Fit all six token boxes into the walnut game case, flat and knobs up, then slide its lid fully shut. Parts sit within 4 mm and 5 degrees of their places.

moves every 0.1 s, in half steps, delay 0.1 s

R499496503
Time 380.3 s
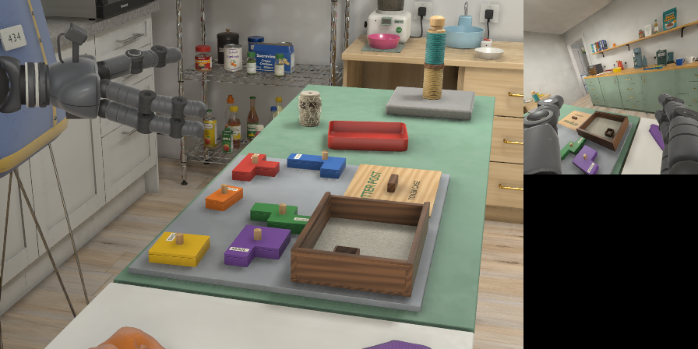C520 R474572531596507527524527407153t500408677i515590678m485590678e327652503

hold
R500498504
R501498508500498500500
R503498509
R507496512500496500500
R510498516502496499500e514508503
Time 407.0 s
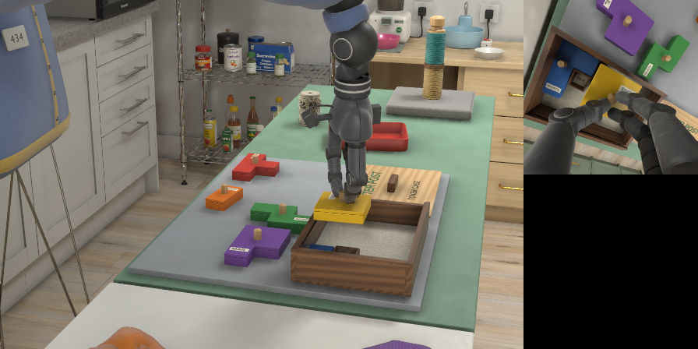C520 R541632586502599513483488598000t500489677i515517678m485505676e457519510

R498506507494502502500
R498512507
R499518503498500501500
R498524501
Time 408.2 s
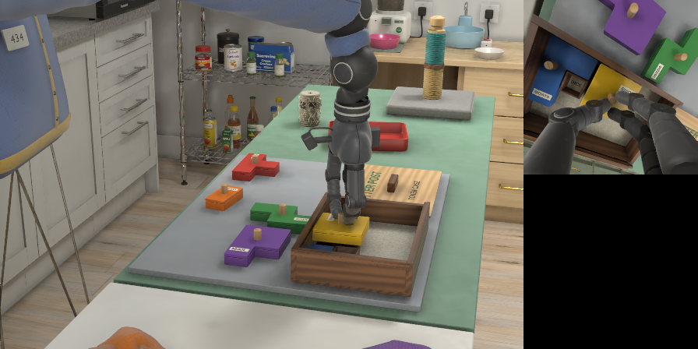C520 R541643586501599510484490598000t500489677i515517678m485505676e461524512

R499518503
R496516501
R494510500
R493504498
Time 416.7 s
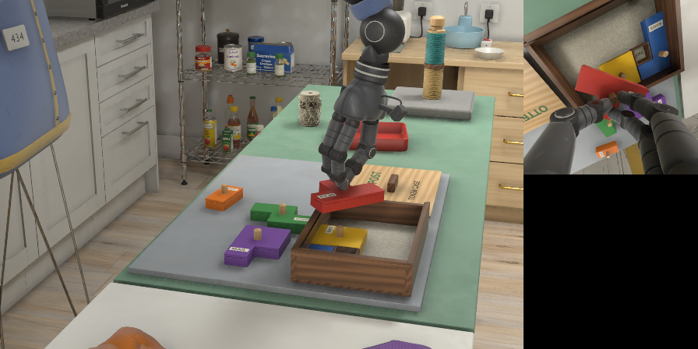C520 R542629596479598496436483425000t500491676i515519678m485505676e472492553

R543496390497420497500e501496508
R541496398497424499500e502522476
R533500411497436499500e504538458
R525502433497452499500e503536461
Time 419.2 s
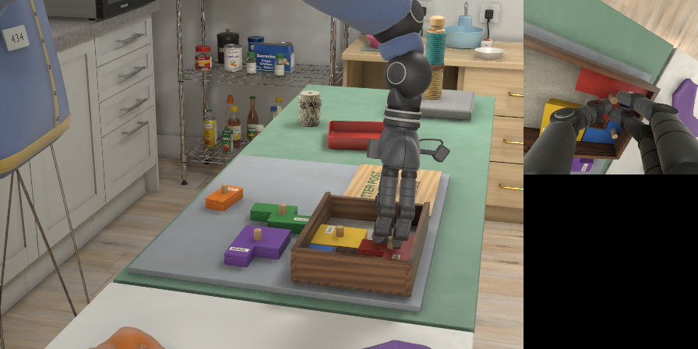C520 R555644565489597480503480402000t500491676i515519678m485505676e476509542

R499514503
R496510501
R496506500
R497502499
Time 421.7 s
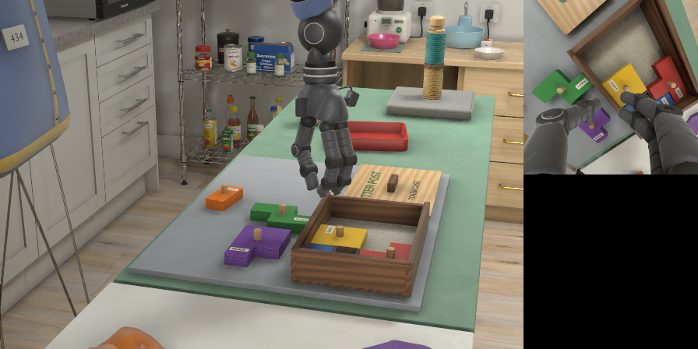C520 R528631597504599490558490419028t500474677i515525678m485524678e463494533

R422506595511456494500
R441526571507466495500e510514505
R459546551506476498500e520526508
R478556527504488499500
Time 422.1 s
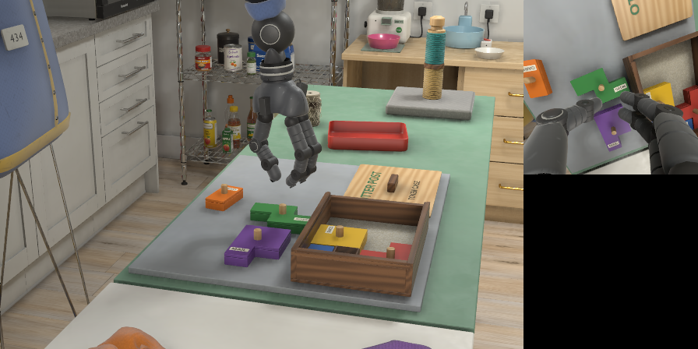C520 R514635614510599497578490438028t500474677i515525678m485524678e463493534

R493548509
R497528503
hold
hold
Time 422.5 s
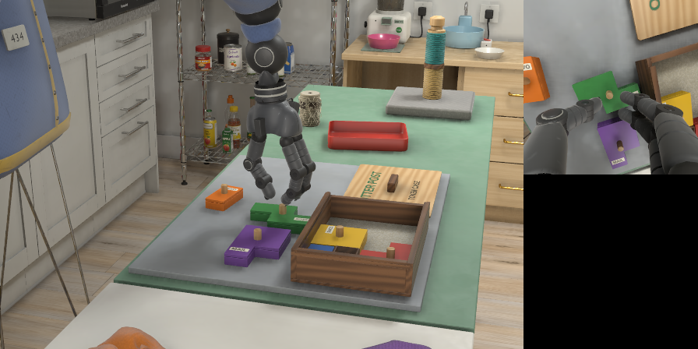C520 R512644616510599498580491440028t500474677i515525678m485524678e467499535

hold
R498512501t500505500i500495500m500497501
R496526501t500506500m500496501
R497532503i500494500m500495500
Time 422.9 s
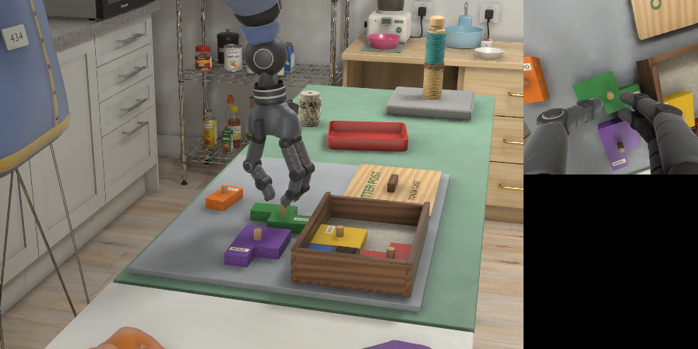C520 R512646617510599498580491440024t500476677i515523678m485523678e468500535

R499526503t500506500i500494500m500494500
R499514503t500506500i500494500m500494500
Rt500506500i500494500m500494500
Rt500505500i500494500m500494500
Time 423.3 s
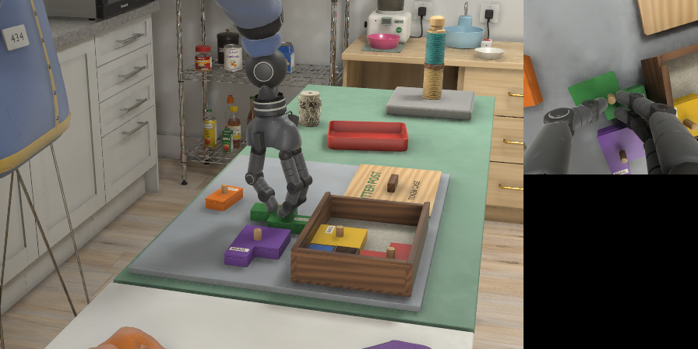C520 R512650617510599498580491440011t500483677i515516679m485516679e470504536

Rt500499499i500499499m500494499
Rt500498500m500494500
Rt500501500i500497499m500498500
Rt500505499i500495499m500499499
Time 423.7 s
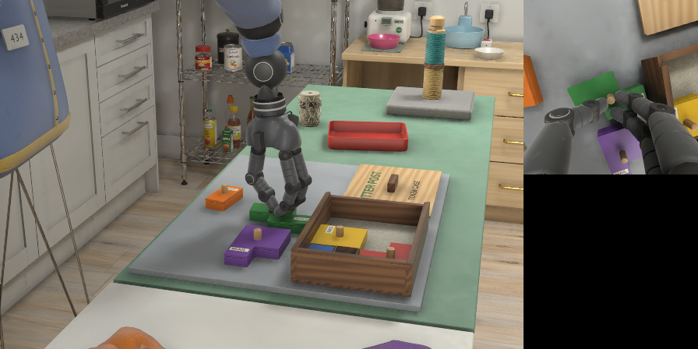C520 R512650617510599499580491440006t500484676i515515678m485510678e470504535

Rt500508497i500493498m500498498
Rt500509496i500492497m500496497
Rt500508497
Ri500491497m500498499
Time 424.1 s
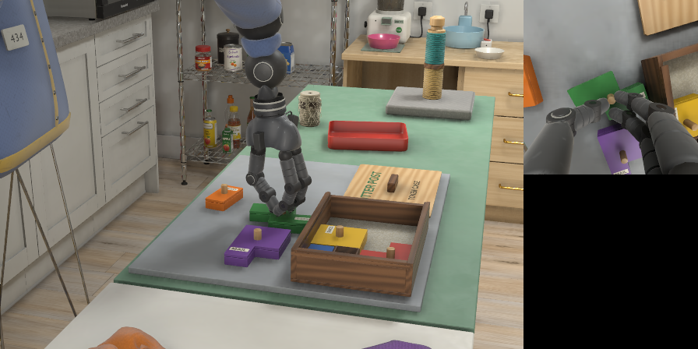C520 R512650617510599499580491440002t500487676i515515679m485507676e470504536

hold
hold
R499494503
R499476503
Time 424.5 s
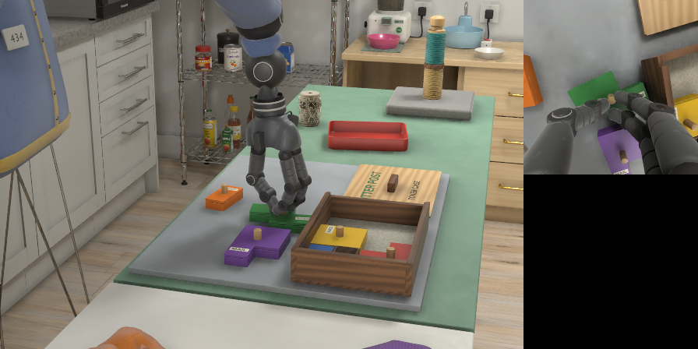C520 R512650617510599498580491440001t500487676i515515679m485506675e470504536

R499454503
R498430501e475456494
R500418500e468448495
R509422497499510503500e472458493
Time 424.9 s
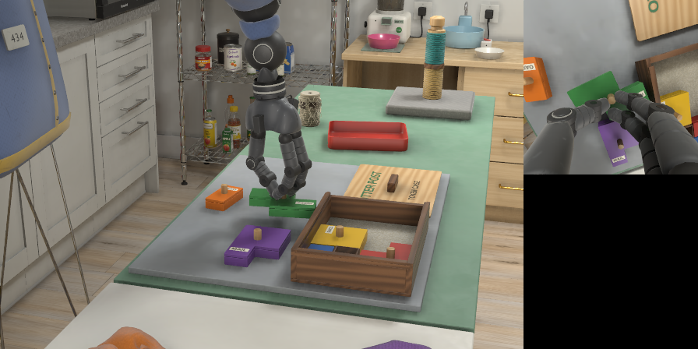C520 R512642617510599499580491440001t500487676i515515679m485506675e467498535

R521436488499524503500e481474494
R542462476501544502500e494494496
R558486466500558500500
R567498463500568500500
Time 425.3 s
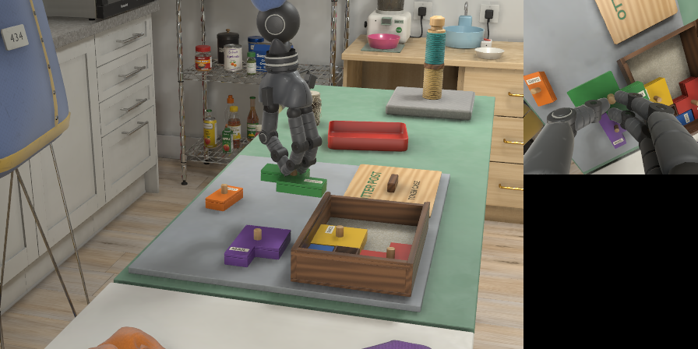C520 R518629613509600497564492424001t500487676i515515679m485506675e462491534

R570500459498572501500
R570498459497572499500
R570496459497572499500
R570496459499574498500e521528511
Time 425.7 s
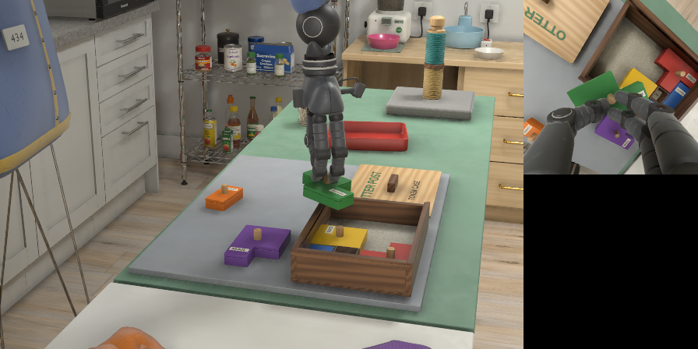C520 R533630603505600493518492402001t500487676i515515679m485506675e465496534

R570498459499574498500
R570498459497574499500
R568498460497572499500
R565496463497566499500
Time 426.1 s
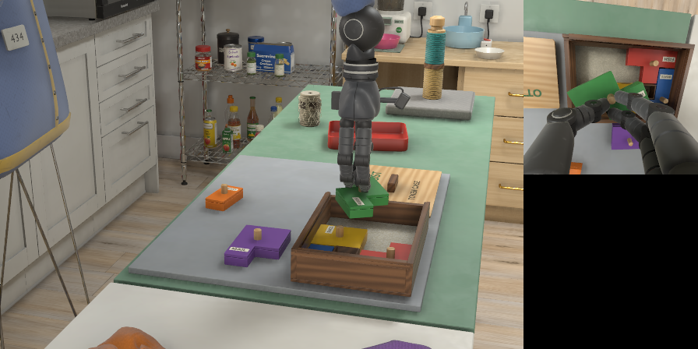C520 R548630594500600491465492407001t500487676i515515679m485506675e470502537

R556498467499556498500
R539504477499540496500
R519510489499524498500
R506508498497510499500
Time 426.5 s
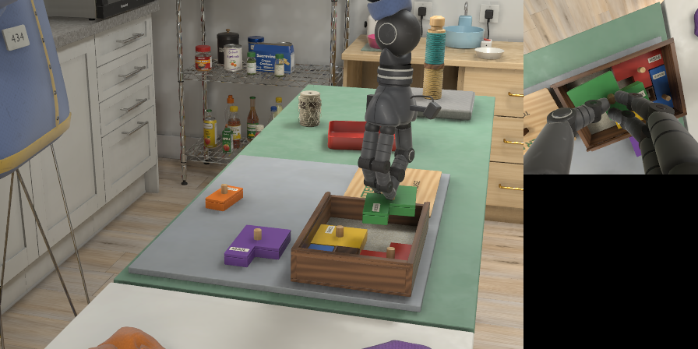C520 R559631588498600492434492426001t500487676i515515679m485506675e474509539

hold
hold
R499496503
hold
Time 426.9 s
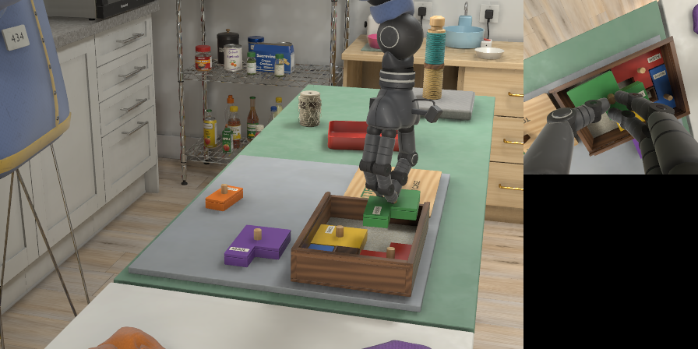C520 R559632588498600491432492428001t500487676i515515679m485506675e475510540

R499498503499502503500
R499502503498506505500
R501510504
R499518503
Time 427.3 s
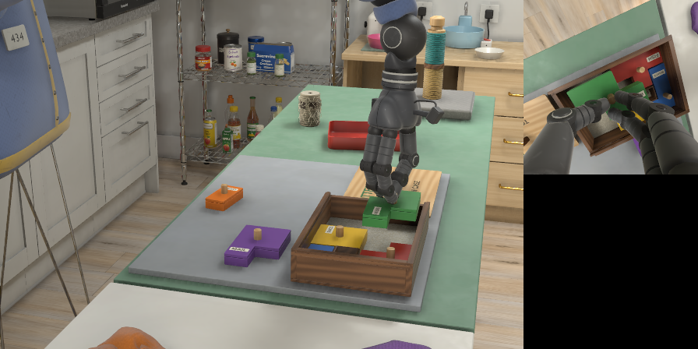C520 R559632588496599490430490429001t500487676i515515679m485506675e476510541

R498522501
R498524501
R501522502
R503518501e510514511
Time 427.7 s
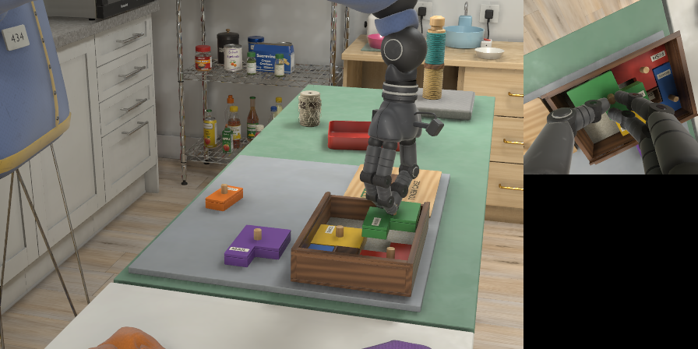C520 R560638587495599490430489429001t500487676i515515679m485506675e477514542

R501514502
R499510503
R499512503
R499514503
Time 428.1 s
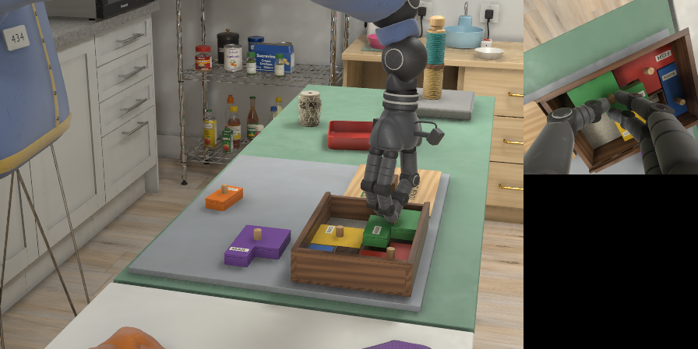C520 R560641587495599490430489429001t500487676i515515679m485506675e478515542

R499516503
R499518503
R498516501
R497510499
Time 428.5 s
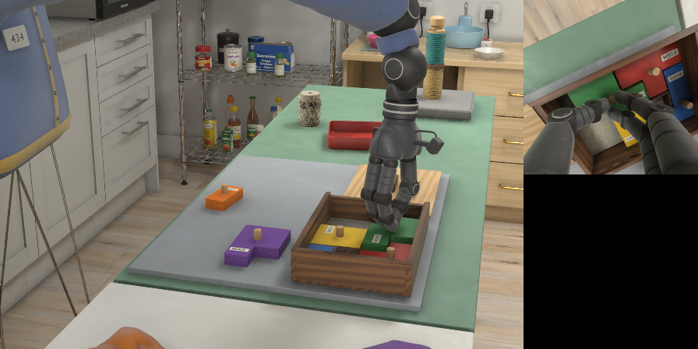C520 R560646588495599490430489429001t500487676i515515679m485506675e479518543

R497504497
R497502497
R497502499
R498502501
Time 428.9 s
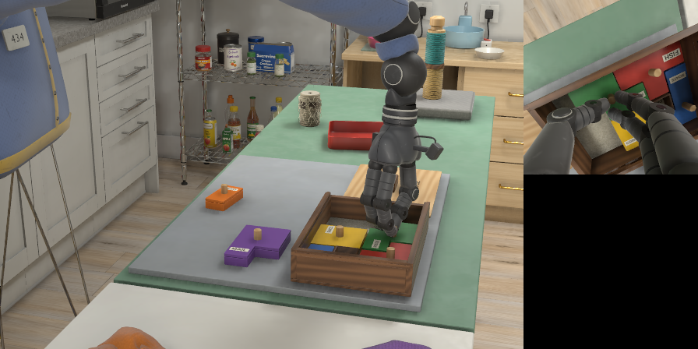C520 R560647587495599490430489429001t500487676i515515679m485506675e479519542

hold
hold
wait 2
R499498503500496500500t500504498i500492497
R499496503500492500500t500501499i500497499
